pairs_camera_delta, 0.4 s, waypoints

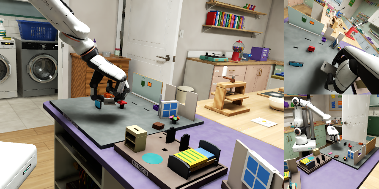R -128 31 950, -10 94 31, 97 2 25, 21, tips 24 37 155, 24 96 157, 9 64 89, -14 61 79, -31 59 72. Base. Camera 378, 10 -96 -26

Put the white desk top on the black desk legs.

position x=+132 y=+27 z=-97 rotation rx=+2.5 ry=-11.8 rz=-3.9 grip=-15 thumb thumb_x=+0 thumb_y=+5 thumb_z=-2 index index_x=+1 index_y=-4 index_z=-1 middle middle_x=+0 middle_y=+0 middle_z=+0 ring ring_x=+0 ring_y=+0 ring_z=+0 little little_x=+1 little_y=-1 little_z=+1 | base forward=+0 left=+0 turn_left=+0.0
